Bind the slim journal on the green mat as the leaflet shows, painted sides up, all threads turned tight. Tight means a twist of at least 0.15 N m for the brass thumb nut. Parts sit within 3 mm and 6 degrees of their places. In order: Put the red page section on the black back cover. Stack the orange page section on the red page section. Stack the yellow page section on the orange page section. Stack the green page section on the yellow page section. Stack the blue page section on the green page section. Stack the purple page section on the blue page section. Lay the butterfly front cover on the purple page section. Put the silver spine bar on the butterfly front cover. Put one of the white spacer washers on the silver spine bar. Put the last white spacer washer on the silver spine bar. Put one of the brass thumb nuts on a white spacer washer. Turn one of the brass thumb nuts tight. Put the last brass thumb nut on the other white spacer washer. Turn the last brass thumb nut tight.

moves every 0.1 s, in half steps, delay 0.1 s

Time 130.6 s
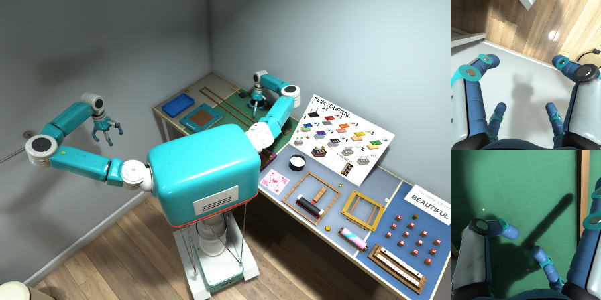C551 R551797573495599484403500525028t500479611i596500608m500520611r404500608e585727519 L364747475500600500538500407093t500553623i553500624m500447623r446500623e342691405

R497500488
R494500478
R494500474
R491498473498500500500r502500502
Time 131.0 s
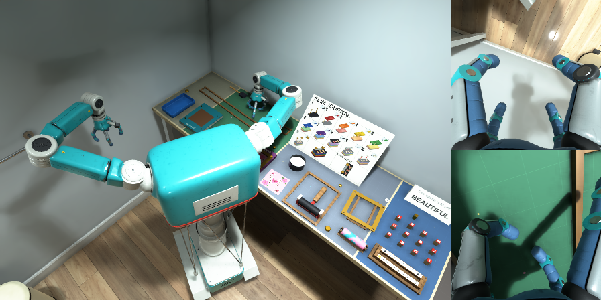C551 R550797570496599484403500525028t500479611i596500608m500520611r403500607e587726517 L364747475500600500538500407093t500553623i553500624m500447623r446500623e342691405

R491498473
R491498473r503500503
R494498474
R492498475
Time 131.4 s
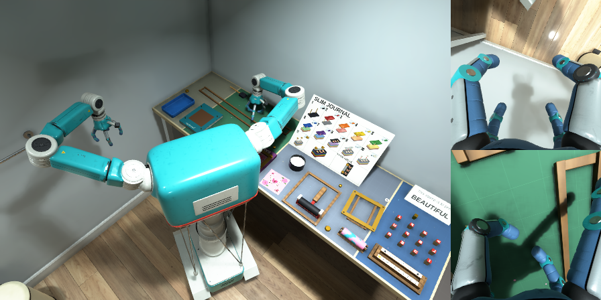C551 R548797564496599484403500525028t500479611i596500608m500520611r402500607e590725515 L364747475500600500538500407093t500553623i553500624m500447623r446500623e342691405

R491498473r502500502
R491500473
R492500475
R492496477
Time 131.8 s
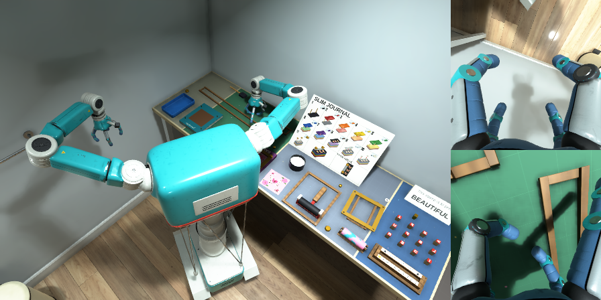C551 R546797559496599484403500525028t500479611i596500608m500520611r402500607e592724513 L364747475500600500538500407093t500553623i553500624m500447623r446500623e342691405

R497482486
R500464504500496500500
R503448530500484502500
R507440554500472504500e476486520
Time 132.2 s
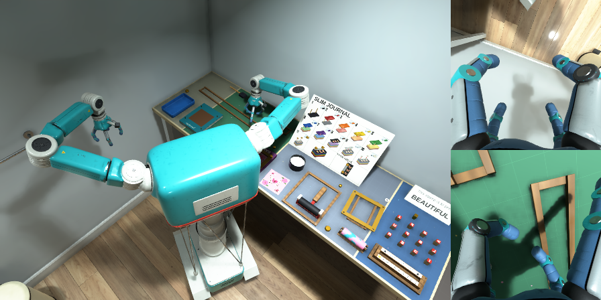C551 R546791560496599484402499520028t500479611i596500608m500520611r404500609e592722513 L364747475500600500538500407093t500553623i553500624m500447623r446500623e342691405

R509448575510466503500
R512460583520466500500r500500499
R511472573522470496500
R507482558522478496500r499500499
